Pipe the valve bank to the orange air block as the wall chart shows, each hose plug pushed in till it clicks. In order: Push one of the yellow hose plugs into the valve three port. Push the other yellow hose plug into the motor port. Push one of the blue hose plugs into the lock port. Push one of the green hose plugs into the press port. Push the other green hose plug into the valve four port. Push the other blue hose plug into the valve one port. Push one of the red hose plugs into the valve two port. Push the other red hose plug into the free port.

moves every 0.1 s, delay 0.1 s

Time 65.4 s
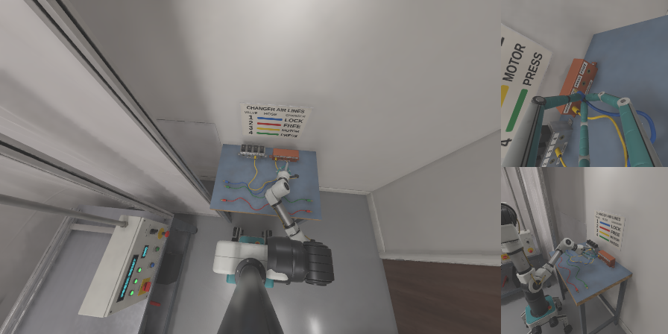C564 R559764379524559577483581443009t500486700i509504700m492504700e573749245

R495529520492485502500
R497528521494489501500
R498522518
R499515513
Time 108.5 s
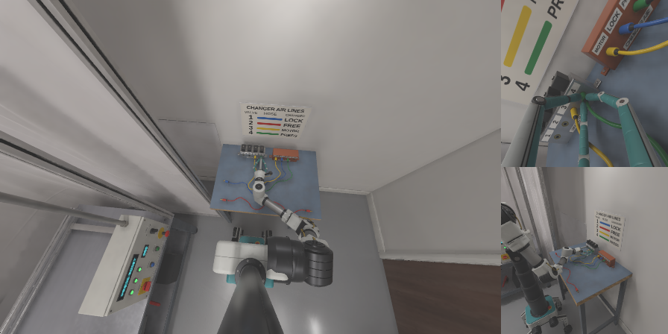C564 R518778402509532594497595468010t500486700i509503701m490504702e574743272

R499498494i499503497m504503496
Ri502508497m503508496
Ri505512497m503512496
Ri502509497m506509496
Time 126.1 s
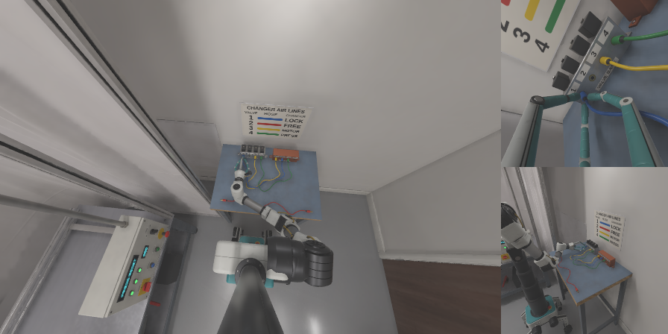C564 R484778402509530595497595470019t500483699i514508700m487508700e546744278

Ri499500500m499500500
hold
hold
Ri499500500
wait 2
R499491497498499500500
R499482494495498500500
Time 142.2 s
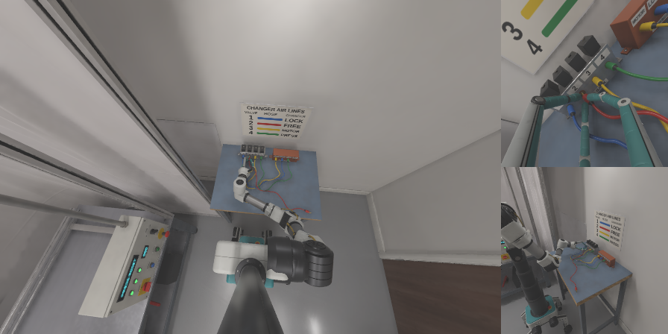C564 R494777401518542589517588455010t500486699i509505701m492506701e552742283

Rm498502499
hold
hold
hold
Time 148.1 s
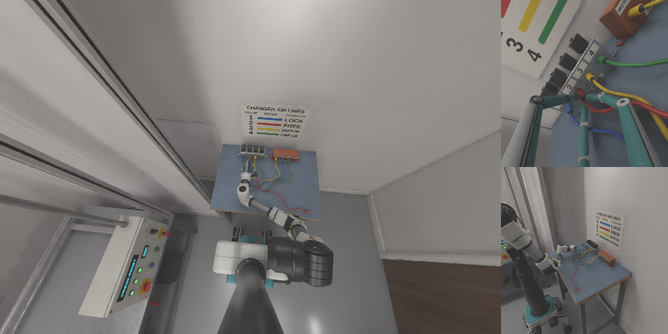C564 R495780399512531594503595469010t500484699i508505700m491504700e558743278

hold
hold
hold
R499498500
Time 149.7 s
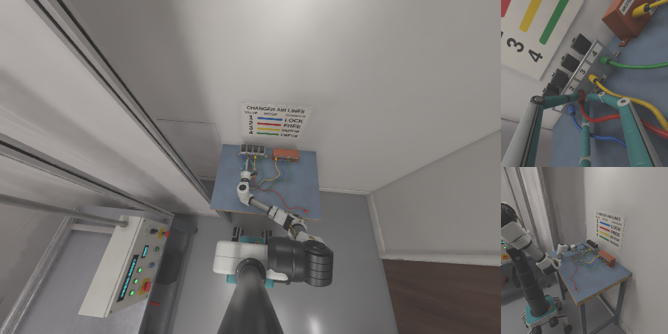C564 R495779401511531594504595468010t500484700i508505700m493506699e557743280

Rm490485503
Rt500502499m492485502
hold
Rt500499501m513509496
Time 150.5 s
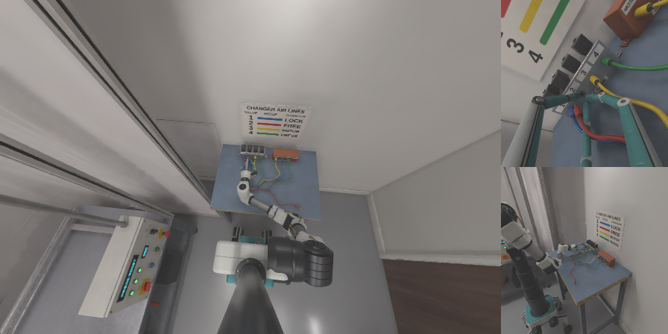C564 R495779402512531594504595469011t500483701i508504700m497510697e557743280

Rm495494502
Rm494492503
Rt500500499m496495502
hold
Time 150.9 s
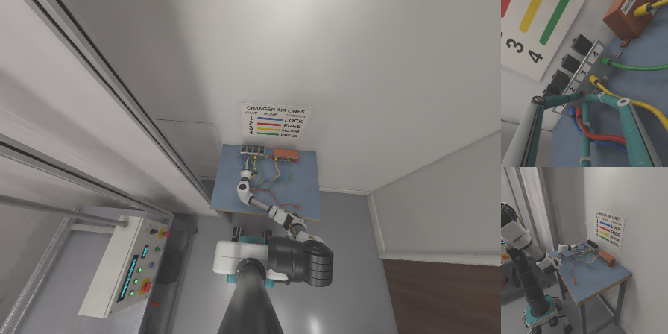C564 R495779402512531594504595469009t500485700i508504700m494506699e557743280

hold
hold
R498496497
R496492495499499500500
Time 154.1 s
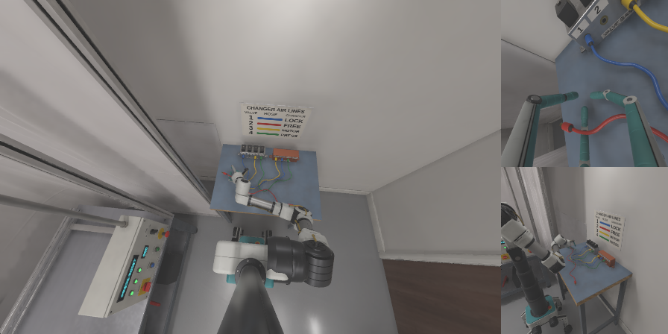C564 R466781380470569567528573438033t500476699i519511700m481512700e566737288

R507491499485499494500t500489500
R507492499485500493500
R507493499485500493500
R506494499485500493500
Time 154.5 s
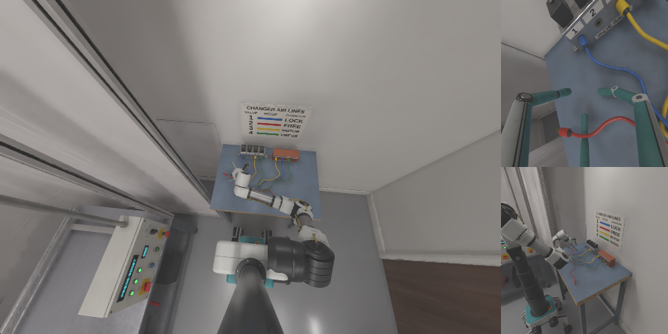C564 R469779379475580554533560427061t500463699i532519700m468519700e566732295

R506495500485500493500e487487520
R504495500485500493500
R503496500485500493500
R503496500485500493500
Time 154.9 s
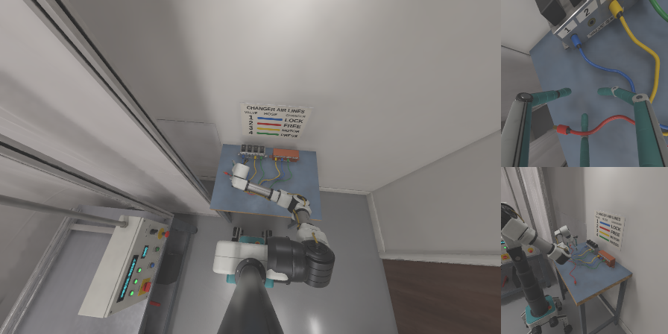C564 R472778378482590540537544418062t500463699i532519700m468519700e562728301

R502496500485500493500
R502497500485500493500
R501498500486500493500
R500498501487500493500
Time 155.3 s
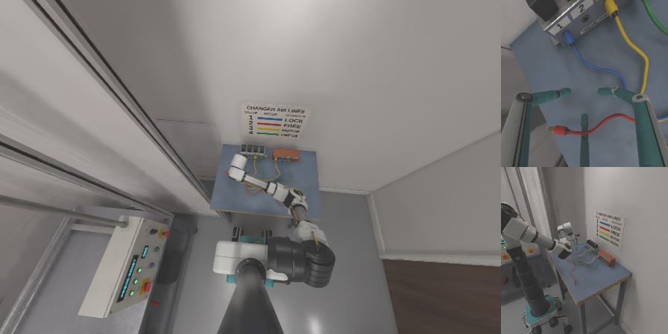C564 R473778377489596524540526412062t500463699i532519700m468519700e556723307

R500498501489500494500
R499498500492500496500
R500499499494500497500
hold
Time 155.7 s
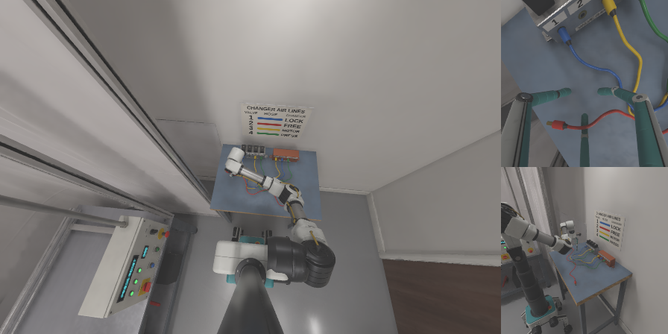C564 R474778376495599512542513410062t500463699i532519700m468519700e550718312

hold
R499499499
hold
hold
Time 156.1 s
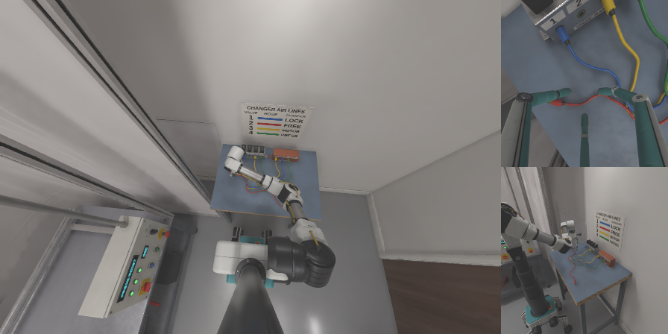C564 R474778376496599510542510410062t500463699i532519700m468519700e549717313

R499499499502499501500t500502500i498499500m502498500
R498499498505497503500t500507500i494496500m506496500
R497500497510493505500t500512500i489494500m511493500
R495500496514490507500t500512500i489494500m511494500
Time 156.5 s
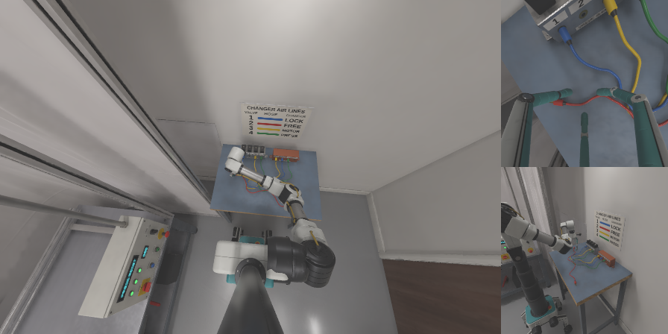C564 R474778376494599513543514411052t500467700i528516700m472516700e550717312

R493500496517489509500t500512500i489494500m511494500
R492499496517488510500t500505499i493496498m507496498
R492500496517488511500t500520493i475485490m525485490
R491499497516487512500t500501500i499499500m502499500
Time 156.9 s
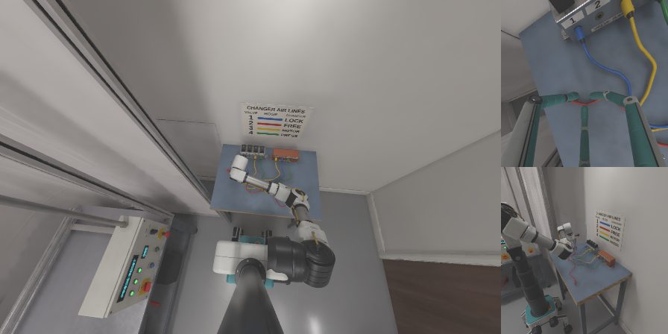C564 R471778377482594529551534421023t500481699i515509698m485509699e559722308

R491501497516487513500t500512497i486491495m515491495
R490501498516487514500t500492504i510506505m490507505
R490502498516488514500m492505503
R490502498515488514500e525513473
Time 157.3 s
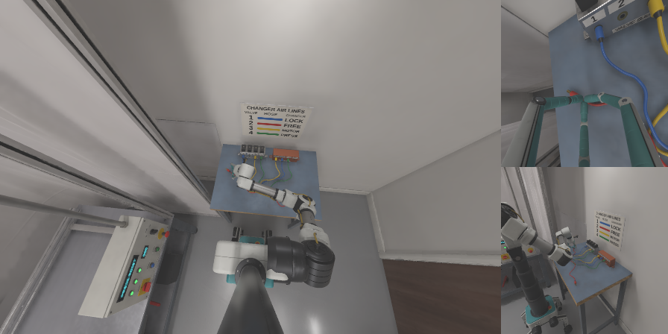C564 R467778377463584541555555437009t500487698i509504698m492505698e569726301

R491504498513489513500
R493505498511490512500e521505483
R495507499508493509500e518499491
R497507499506495506500e514496497
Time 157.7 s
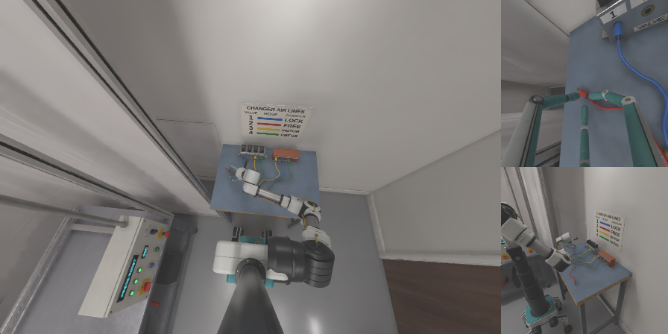C564 R463778377447571547553571453022t500483700i515508700m485509700e576730293

R498505499e508497500
hold
R498500499500500501500
hold
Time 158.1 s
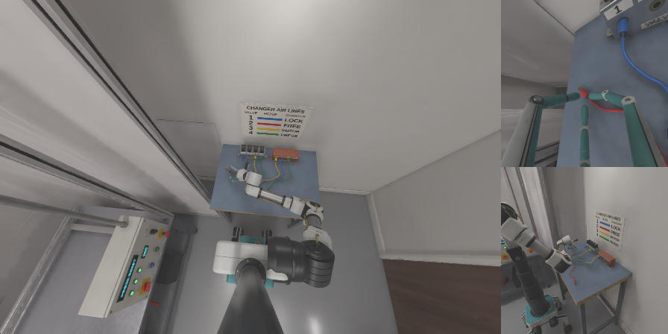C564 R462780377443567548552574458022t500483700i515508700m485509700e580729293

hold
R498501501t500503500i497499500m502498500
R496503502t500505499i493497498m506496498
R494507504t500515495i480489492m519489493
R492509505t500504499i495497498m505498499
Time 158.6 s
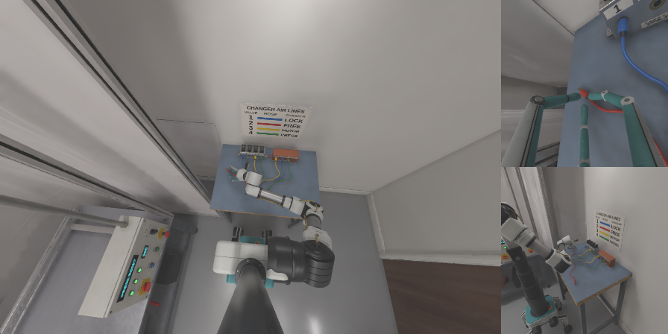C564 R462780378442567547551575457016t500485699i512507700m488507699e579729293

R492510505t500496501i506503502m495503502
R493510504500501500500t500494503
R495508502i505503502
R497506501
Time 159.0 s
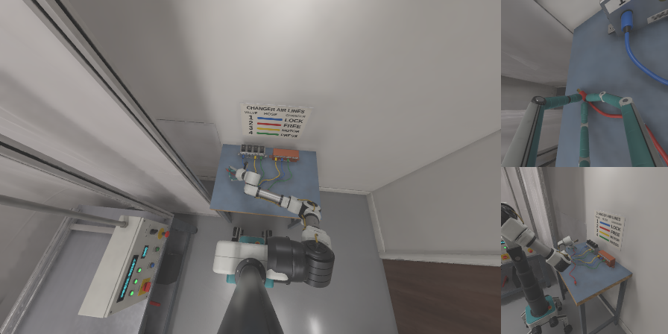C564 R460784380442567548551575457012t500487699i511506699m490506699e576730294

R498503500
hold
hold
hold
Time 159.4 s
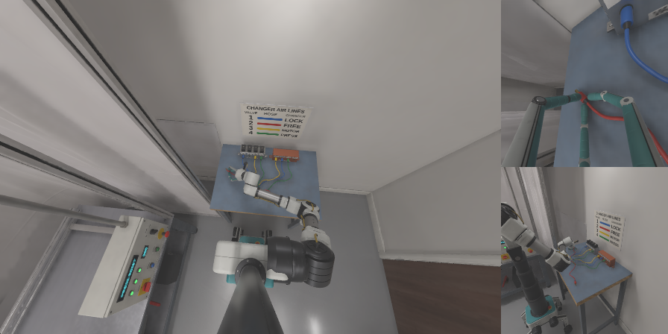C564 R459786380443567548551575457015t500486700i512507699m488507699e575731293

Ri495498500m504498500
R499499499
Ri496498500
Ri496498500m504498501
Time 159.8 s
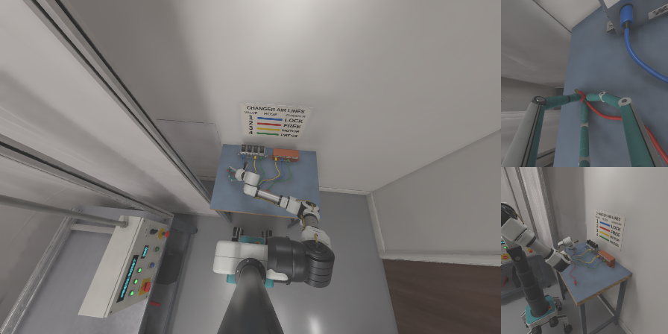C564 R459786380443567548551575457011t500486700i510505700m490505699e575731293

Ri495497499m506497500
Ri493497499m508497500
Ri492498498m509497498
Ri490499496m509498496
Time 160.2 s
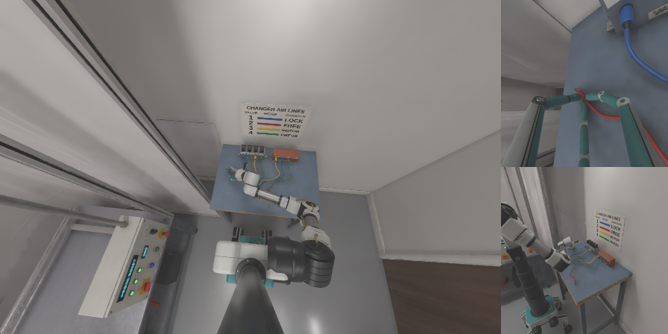C564 R459786380443567548551575457009t500486700i510503701m492504701e575731293

Ri488500494m509499494
hold
hold
hold
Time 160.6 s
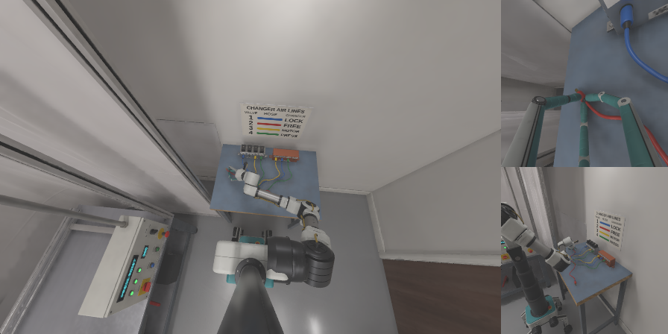C564 R459786380443567548551575457009t500486700i508504699m491504699e575731293

hold
R499496499
R499492499
R499486500
R499481501
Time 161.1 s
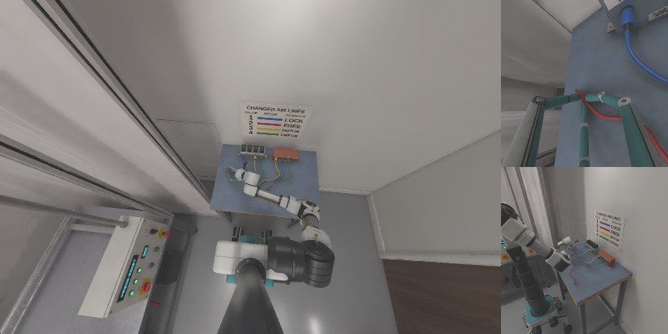C564 R459784380443567548551575457009t500486700i508504699m491504699e575731293

R499475502
R499472503
R499474504e504491509
R499479503e502493507
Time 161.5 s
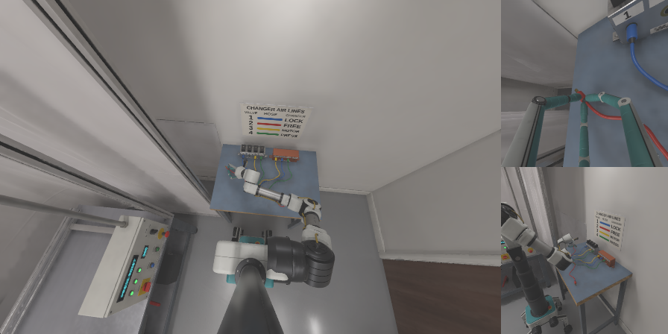C564 R459777381443567548551575457009t500486700i508504699m491504699e577728296

R499487502
R499493501
hold
hold
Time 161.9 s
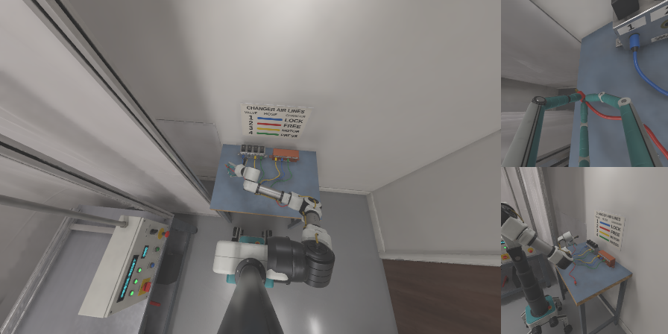C564 R459773382443567548551575457009t500486700i508504699m491504699e577726298

hold
R500496499501501501500
R502491499503503503500
R505484499506507506500
R508478499509510509500
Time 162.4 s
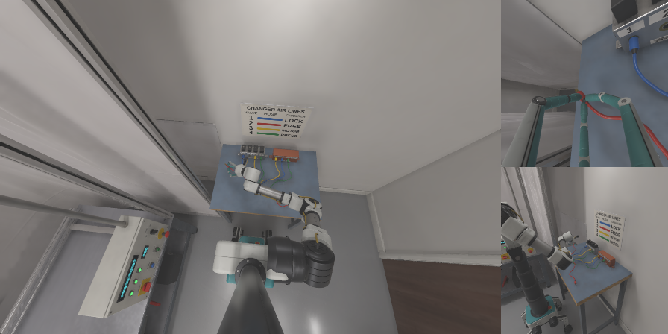C564 R460771382442565550549576457009t500486700i508504699m491504699e577727297

R511475499510513510500
R514475499511515509500
R516477499510517508500
R519480498509518506500e485528456
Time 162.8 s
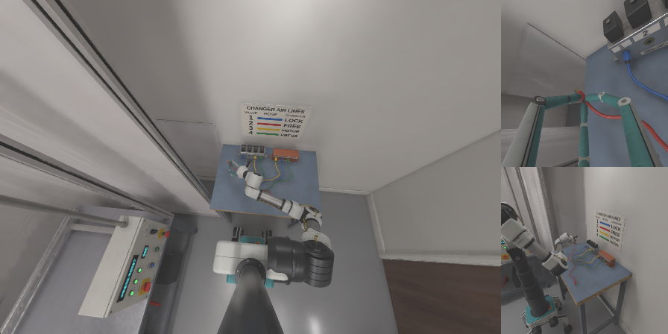C564 R464763383445553565534585460009t500486700i508504699m491504699e578734287

R523484498507519504500
R526489497505520503500
R527493497503521501500
R528498497501522500500
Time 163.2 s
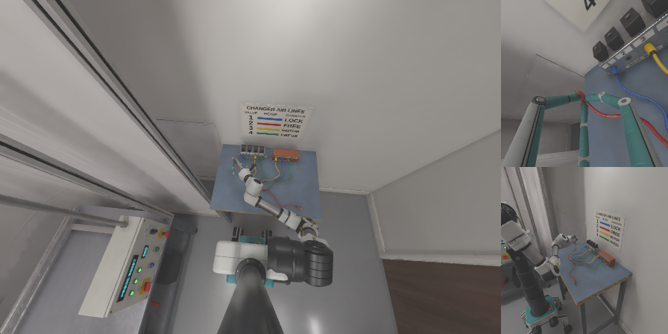C564 R473757384458545579521589460009t500486700i508504699m491504699e573742274

R527501498499522499500
R525505499496521498500
R522509502494520498500
R518512504491519498500
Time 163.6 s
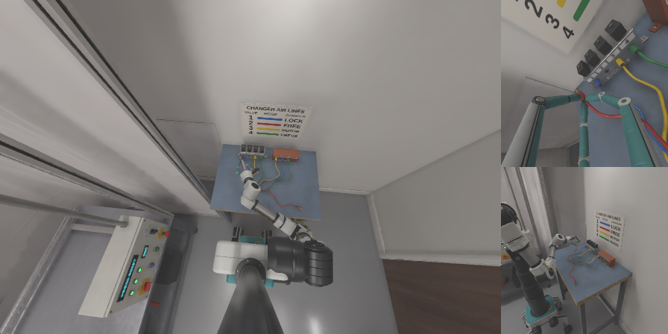C564 R484758384478547585511588454009t500486700i508504699m491504699e566747266

R514516506489518498500
R511518508487517498500
R510524512486516499500e465498513
R509528517486515499500e467496515
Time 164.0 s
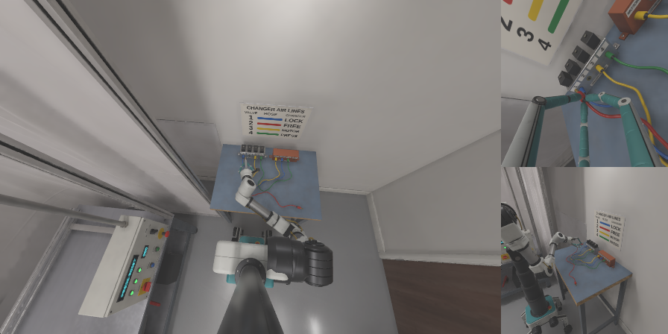C564 R490764386496558581502582442009t500486700i508504699m491504699e556748267

R508531520489512500500
R506528522492508500500
R504522518
R502514513498502500500
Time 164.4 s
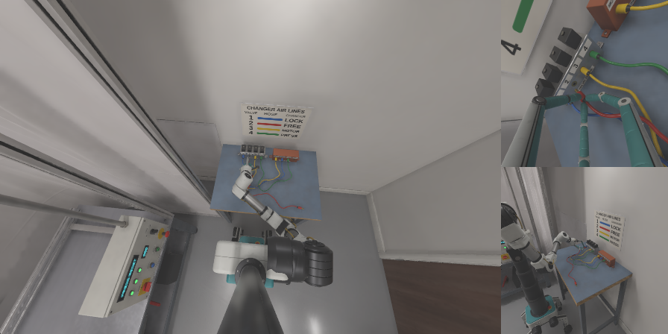C564 R494775392506568573494574433009t500486700i508504699m491504699e547746272

hold
R499502502
hold
hold
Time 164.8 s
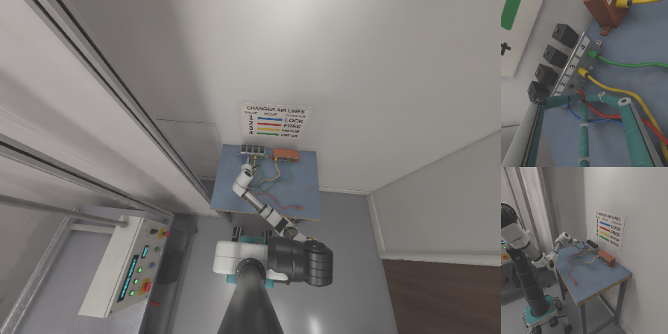C564 R495778395507568573494573432009t500486700i508504699m491504699e546745274

hold
R499499501503500500500
R499499502505500499500
R500500503506500499500
R500500504505500499500
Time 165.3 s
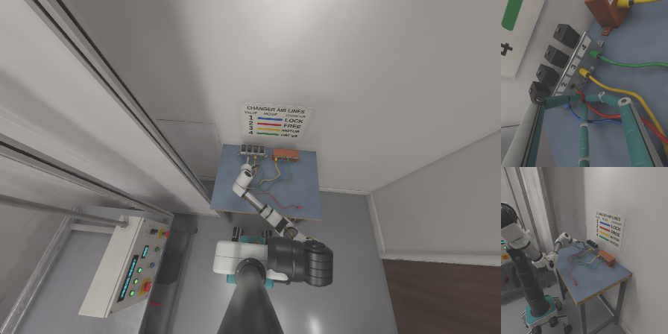C564 R495778396507567574494575434009t500486700i508504699m491504699e546745274

R500500505
R500500505502500500500
R500499505
R500499504
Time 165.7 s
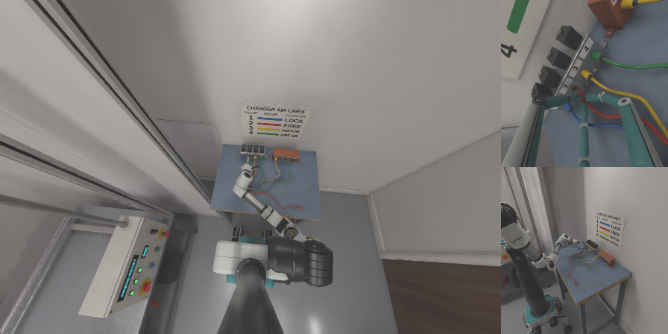C564 R495778398508563577494577437009t500486700i508504699m491504699e547745274

R500499504
R500499504
R499499502503500500500
R499500500507500499500
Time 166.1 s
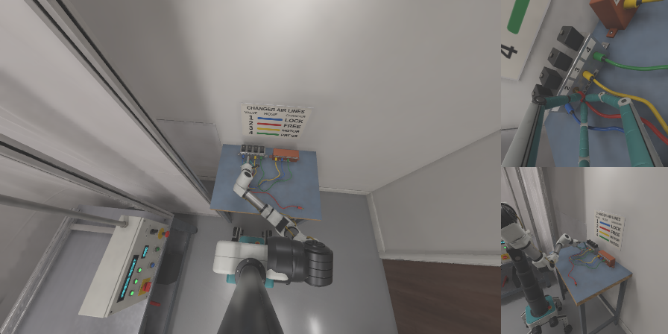C564 R495778399507563577494578437009t500486700i508504699m491504699e547745275

R499501498511500499500
R499502498514500499500
R499502498515500499500
R498503498515500498500
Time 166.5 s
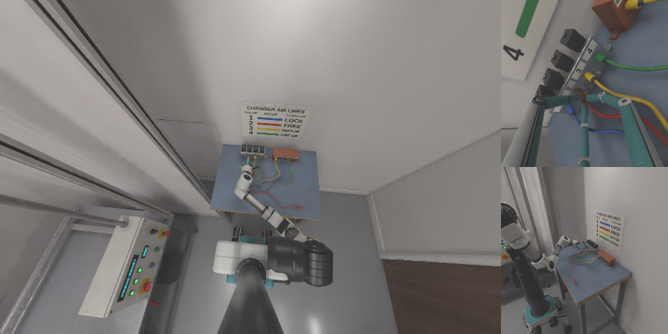C564 R495778400508555583495584445010t500486700i508505699m491505699e549746273

R499502499515500498500
R498502499514499498500
R499502500513499499500
R499501502511499499500
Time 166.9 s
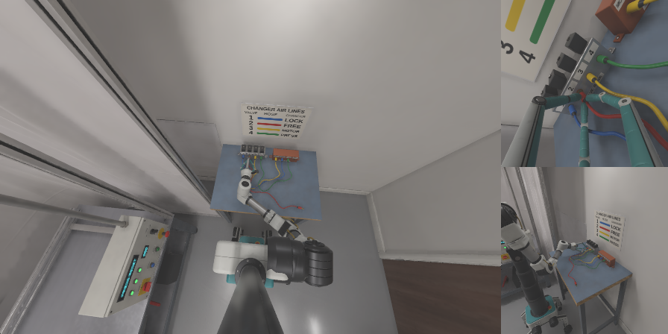C564 R495778400509540591496592460010t500486700i508505699m491505699e551747270

R499501505508500500500
R500499508
R501498512i499498502m503498502
R501497514i499496503m504497502
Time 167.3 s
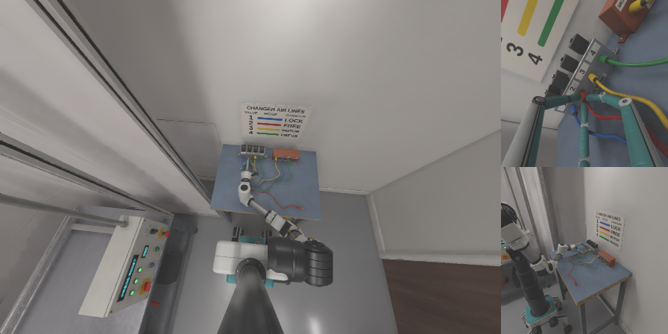C564 R495779401509531595497595469010t500486700i508506698m491505699e552747271

R501497514i498495503m506496502
R502497514i492492500m509496500
R501497512i486492495m513498496
R501498508i483496493m515500493
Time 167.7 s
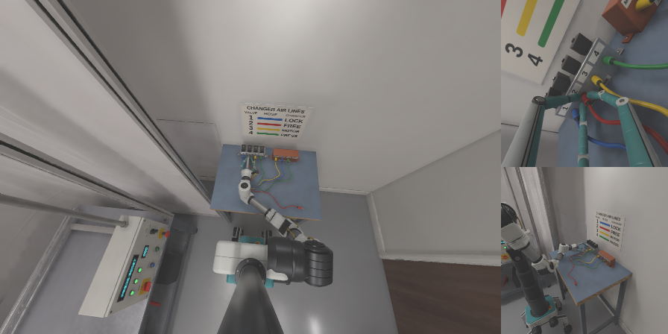C564 R495778405509530595497595470013t500486700i513503703m489503703e551746273

R501498507
R500498506i495505497m504501497
R500499505i494511496m506500497
Ri497518497m507499496
